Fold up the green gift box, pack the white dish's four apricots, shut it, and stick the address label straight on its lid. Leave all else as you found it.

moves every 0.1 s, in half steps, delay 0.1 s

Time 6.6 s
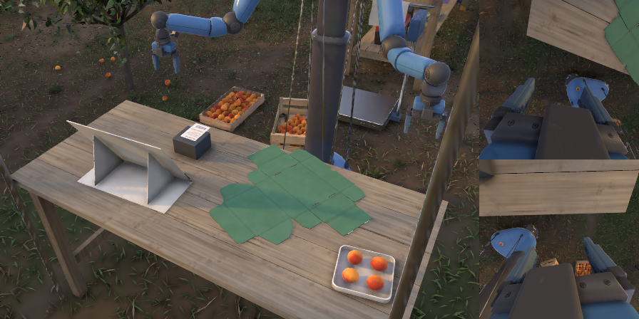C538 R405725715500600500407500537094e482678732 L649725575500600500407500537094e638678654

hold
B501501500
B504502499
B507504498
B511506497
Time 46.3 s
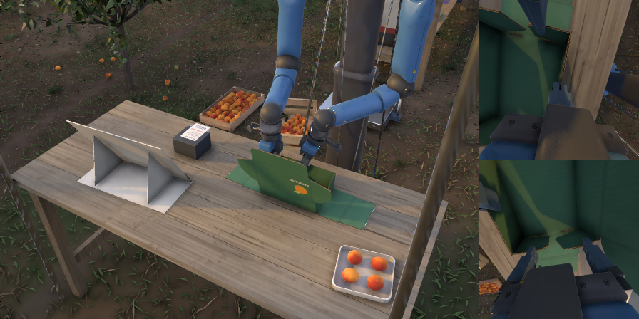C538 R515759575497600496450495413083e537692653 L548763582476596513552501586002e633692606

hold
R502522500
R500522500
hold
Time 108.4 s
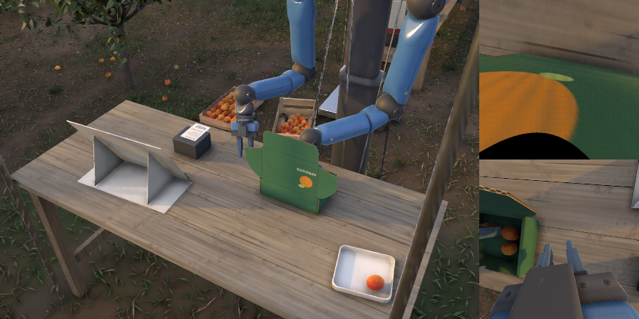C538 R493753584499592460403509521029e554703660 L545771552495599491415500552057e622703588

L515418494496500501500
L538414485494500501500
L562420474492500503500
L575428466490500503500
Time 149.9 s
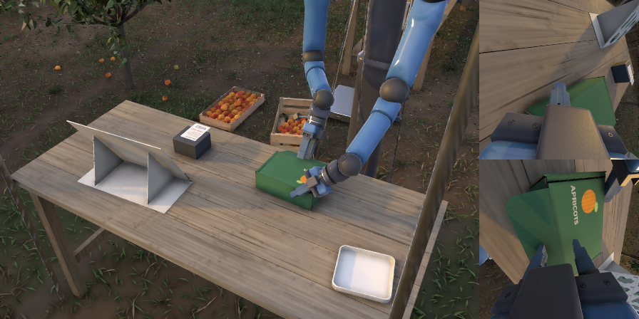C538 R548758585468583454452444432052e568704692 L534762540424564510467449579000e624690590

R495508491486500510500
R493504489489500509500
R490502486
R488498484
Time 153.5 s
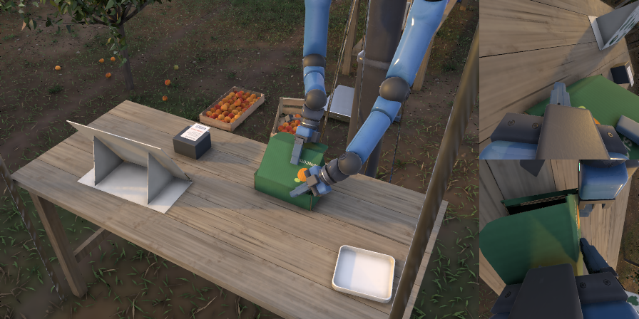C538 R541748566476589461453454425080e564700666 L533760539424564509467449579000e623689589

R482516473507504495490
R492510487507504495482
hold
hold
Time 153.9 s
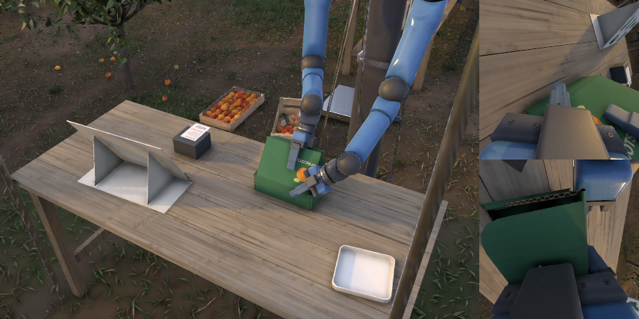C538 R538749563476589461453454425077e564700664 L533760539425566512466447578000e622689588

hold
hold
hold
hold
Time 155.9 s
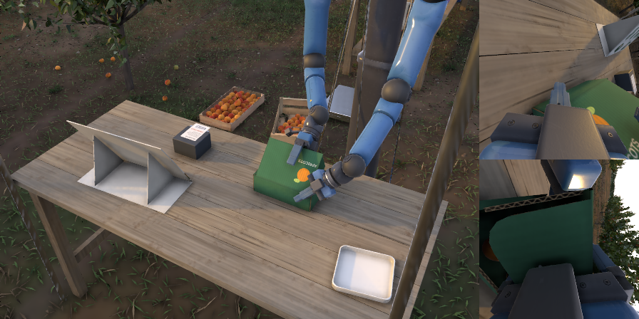C538 R536749559455550426474414457094e567703680 L536762534424565503460449576000e625691590

R505496509506502497500
R511492522513502492500
R518486533520500489500
R523482540524500485500
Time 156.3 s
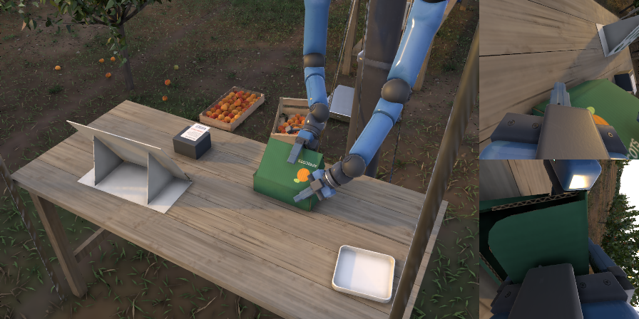C538 R537748561456555429471417453094e567704682 L536762534424564503460449576000e625691590

R522476542527500484500
R520472541527500484500
R517468539527500482500
R513464538527500482500
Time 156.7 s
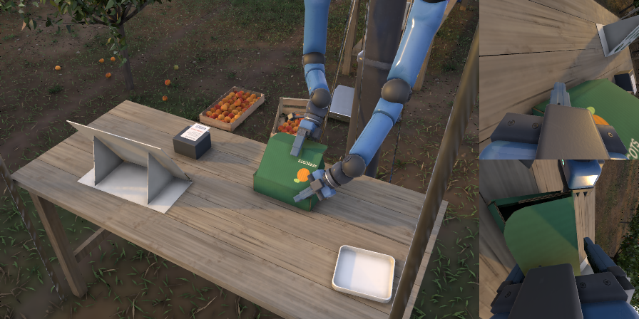C538 R541743570463572441462431439094e567704684 L536762534424565503460449576000e625691590

R507460535527500484500
R502460531526500485500
R499464522520500489500
R496472516513500492500
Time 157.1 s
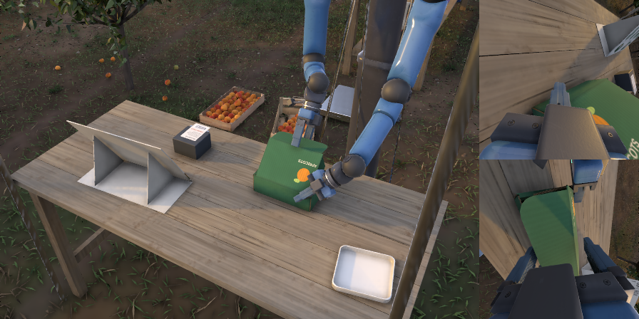C538 R543735577473586457454449427094e566703680 L536763534424565503460449576000e625691590

R497484508509500495500
hold
hold
hold
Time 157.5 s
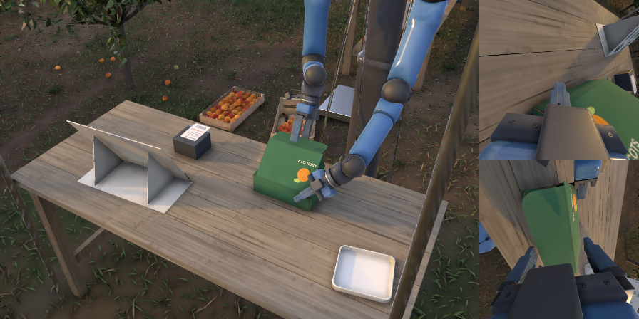C538 R543731579477590463453456424094e566703677 L536763534424565503460449576000e625691590

R498494500500500500460 L500500502
R497488495500500500460 L497500504
R495482493500500498460
R493480491502498498500 L497502504
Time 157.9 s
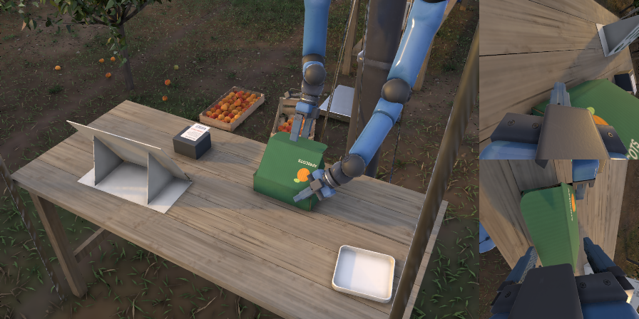C538 R542729579477590463452457423086e565703676 L536762534424564503460449576000e625691590

R493480489500500500474 L499504506
R494486487498500500500 L501508510
R496502487498500500500 L500512514
R498520488 L498512516
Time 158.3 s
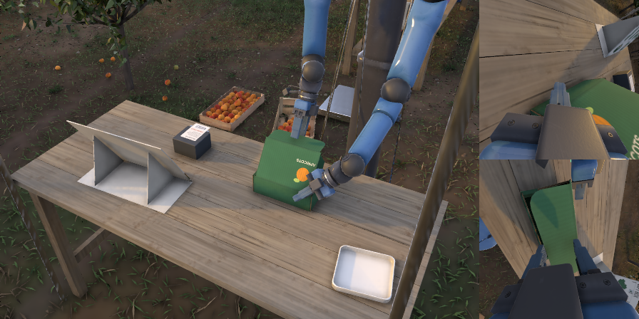C538 R541727578478591465453459422055e565702672 L535761534424565504460448575000e624690589

R501530492
R504532499
R505536505
R505536507
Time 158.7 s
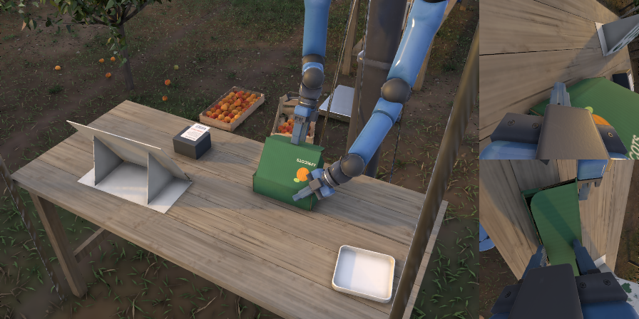C538 R541733578478591465453458422055e565702674 L536762535424565505460447575000e624690589

R504544501
R499550492 L497508504
R493550481505500497500
R486542468509500493500
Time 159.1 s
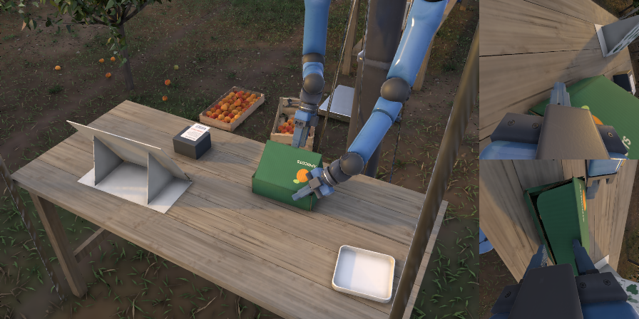C538 R542740581477590464453457423052e566703679 L535761535423564503460449576000e624690590

R485534460518498488500
R484530457524498485500
R485518466524500485500
R492520473522498485500
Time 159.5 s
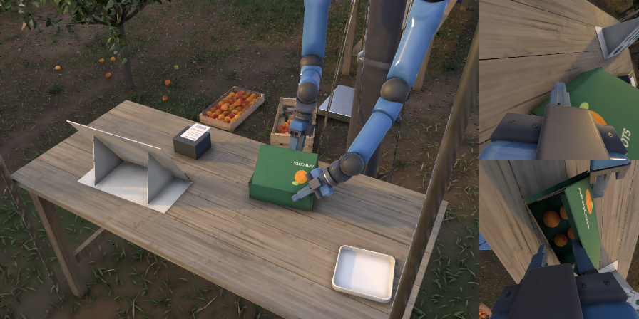C538 R538744575484595474449470419050e563701669 L535761534423564501459450576000e625690590

R493524477518498490500
R496520485
R499504492504500499500
hold
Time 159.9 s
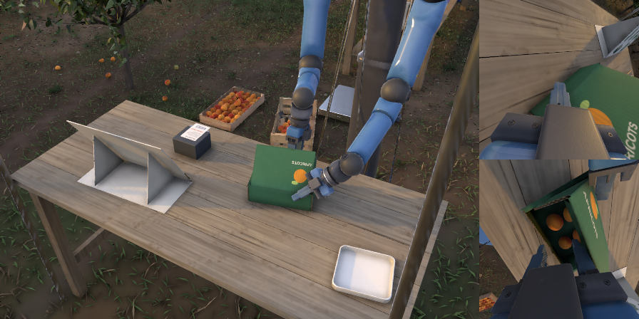C538 R538747572489598482449479417052e561698660 L535761535424564503459449576000e625691590

R500498498500498500500
R505488507498490502500 L505512509500498500500
R510476516492482503500 L503512505500492500500
R517466525487474506500 L504512503498488500500
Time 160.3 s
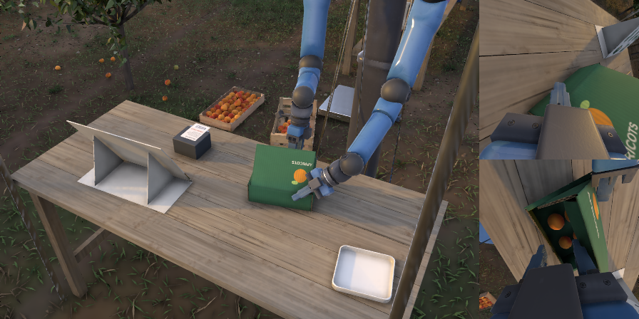C538 R539744574490597479455476414053e561700664 L535761535423564501457448574000e625691591

R518458531485472508500 L504510501496486499500
R513448522483476508500 L502510498498484500500
R507440505483482506500 L503508496498482500500
R498446484487490504500 L501506494498482500500
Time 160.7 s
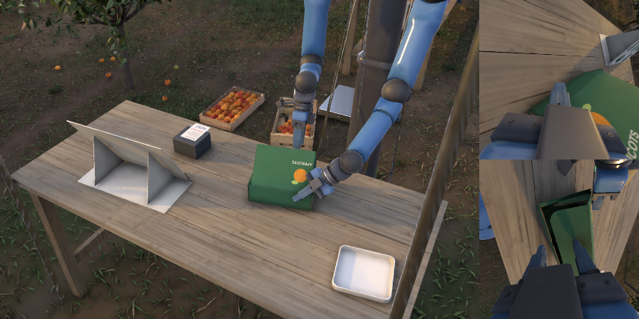C538 R542733578489593465472463411054e564702673 L535762534424564492449448569000e627694595

R491458466492496503500 L501506494498482500500
R487478460 L501504494498486500500
R491496466 L501502494500490500500
R495500481 L501500496500494500500
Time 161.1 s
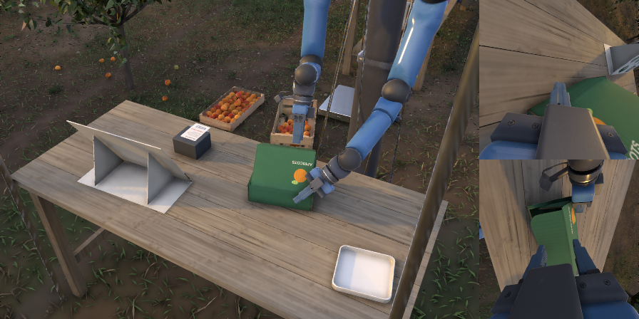C538 R540727571489592461474460412054e563701669 L536763533425564485443448564000e628695598

hold
hold
hold
hold
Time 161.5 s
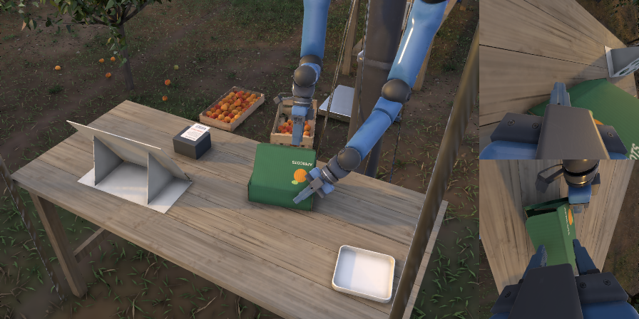C538 R539727570489592461474460412054e562700666 L536763532425564483442448563000e628695598

hold
L498502500
L498502500
hold
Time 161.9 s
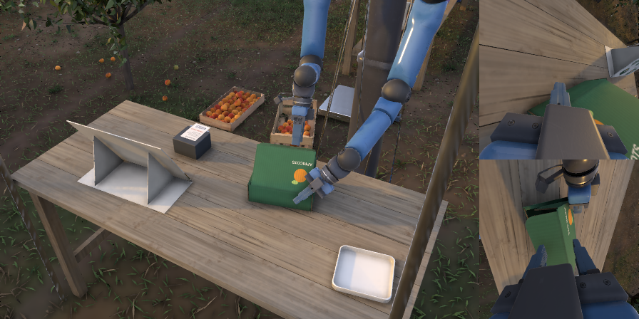C538 R539727570489592461474460412054e562700666 L535763532425564483442448563000e628695598

hold
R498510500 L502498500500498500500
R498522498498498500500 L502498500500496500500
R498528498 L500500502
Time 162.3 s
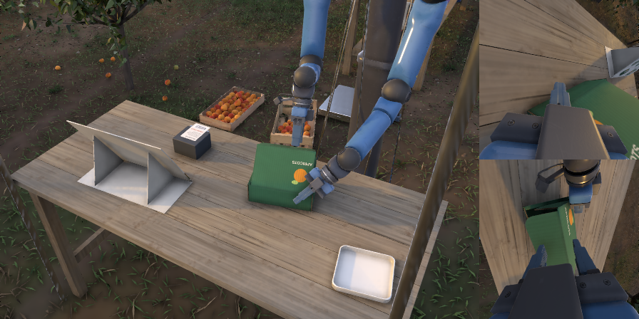C538 R539730570489591461475459412054e562701667 L536763532426564482441449562000e628695599

R496532499 L499502504
R497532504 L499502506
R501530506 L499502508
R503526508
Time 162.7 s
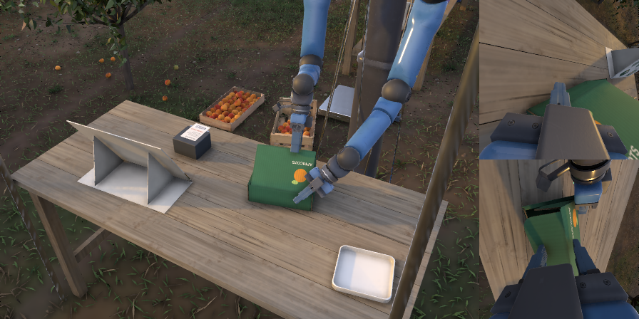C538 R539737570489591461475459412054e562701669 L535763533426564482440448562000e629696599

R503524508502498500500 L499502506
R500524498506498499500
R496522487510500497500
R495520481515500496500
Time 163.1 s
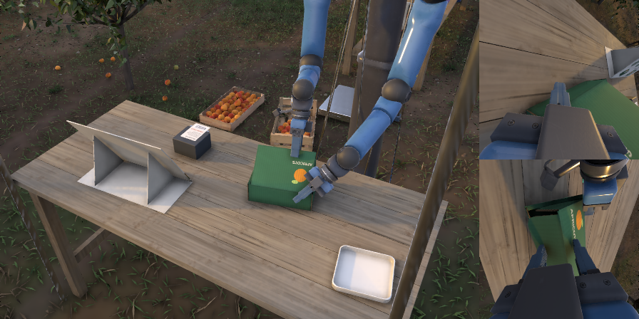C538 R539741571490593464475462411054e562701669 L535763533426564482440448562000e629696599

R493520479519500495500
R493518481519500495500
R494514483517500496500
R495508489
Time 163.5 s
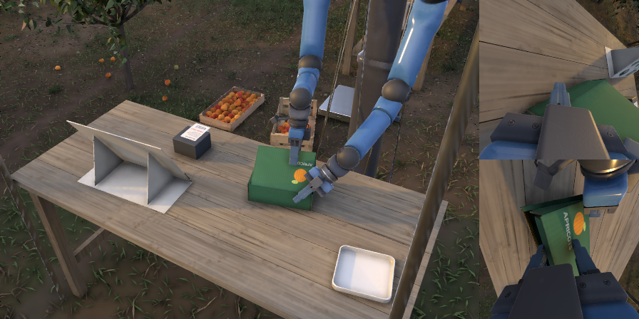C538 R538746567494597477474476406054e560698659 L535763533426564482440448562000e629696599

R499502496502500498500
hold
hold
R501508504492500503500
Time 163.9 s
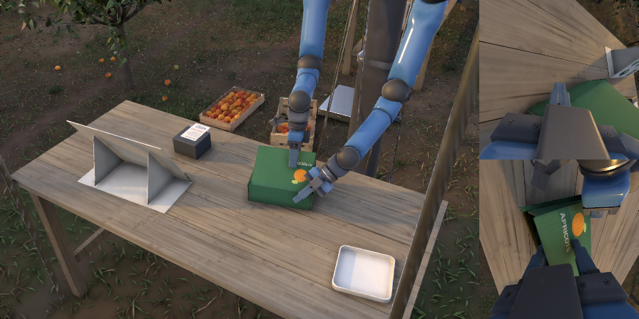C538 R537746566495598480474479406054e559696655 L535763533426564482440448562000e629696599

R504518513485500506500
R506522517477500507500
R505520519471500508497
R507516523473500506500
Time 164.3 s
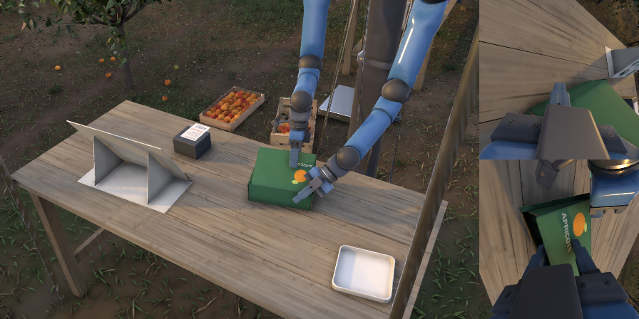C538 R538750568491594466475465410055e561699663 L535763533426564482440448561000e629696599

R509512525483500506496
R507510525504500499509
R507512523523502493500
R505516521531502492500
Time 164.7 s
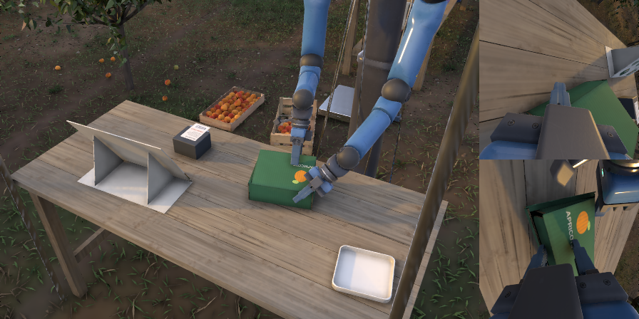C538 R540752574490593464475462411051e563702673 L535763534426564482440449562000e629696600

R505522519532500490500 L500500498
R504524517525500491500
R502526512519500495500
R503526510513500496500
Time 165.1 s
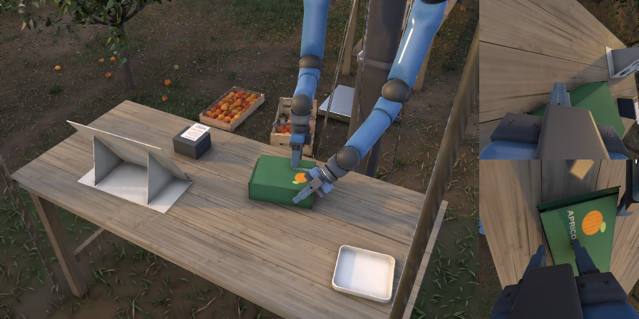C538 R541758577495598482474481405054e561700665 L535763533426564482440448562000e629696600

R503522508508500497500
R501512504
R500504500502500500500
hold
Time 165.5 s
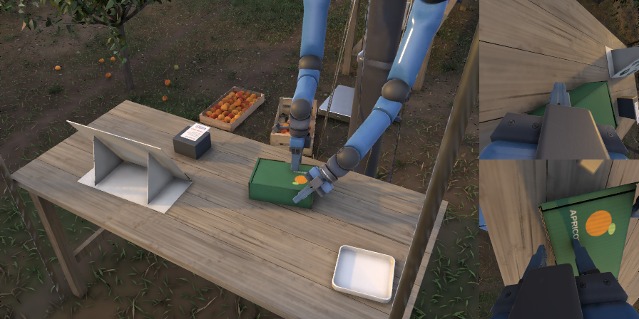C538 R541760578496599486473485405053e561700664 L535763534426564482440449562000e629696600

hold
R500486500 L500498500
R500470500500500498473 L502496498
R502460500501506494500
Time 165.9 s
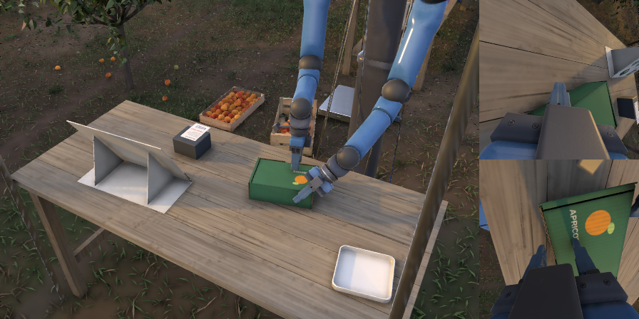C538 R541757578497599486473486405053e561700664 L536763533426564482440448562000e629696600

R504460501504514486500 L502496500
R504474501505520480500 L502496500
R504488503505524477500 L502496498
R505496507508526475500 L502494498
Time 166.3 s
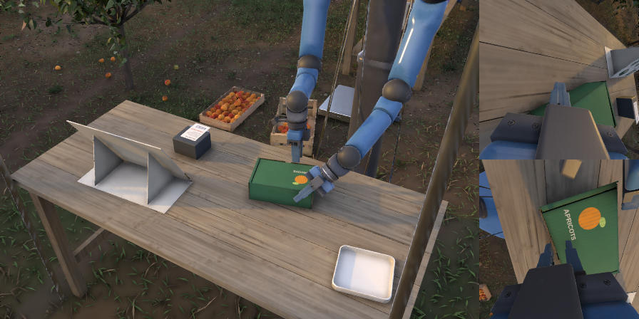C538 R542751578508599489459493409026e559699661 L536762533426564482440448562000e629696600

R505498507508526475500 L504492499
R505496509506526475500 L505492497
R505494511506528475500 L505492497
R506496513508526475500 L505488497
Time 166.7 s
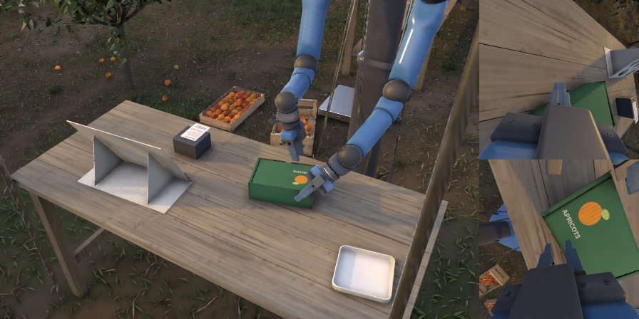C538 R543751580523597491443506418026e556698660 L537761532426564482440449562000e630696600

R504496513508526475500 L506488497
R502494514506526475500 L506488497
R504494517506526475500 L506488497500498500500
R504494517508526475500 L507486495
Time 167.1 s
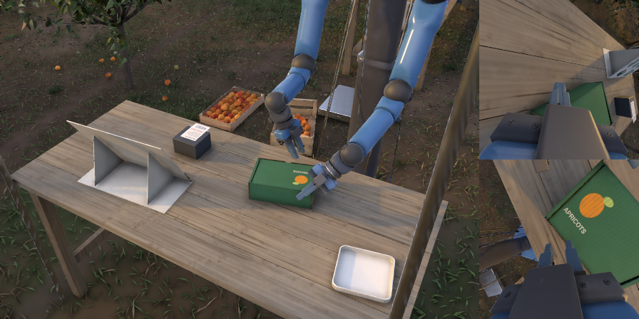C538 R543750583540591489430522432026e554698662 L538758532426564482440448562000e631697601

R502494516508526475500 L507486495
R501494518506526475500 L507486495
R503494519506526475500 L507488495
R501492518508526475500 L506486499
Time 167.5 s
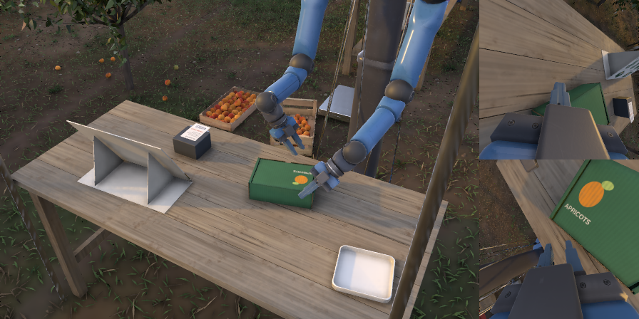C538 R544748587556581483424542451026e552699666 L540755530426564481440448561000e633698601

R501492518508526475500 L506484503500502498500
R501492520508526475500 L505484505500504498500
R501492520506526475500 L505486507
R499492520506526475500 L503486506500502498500
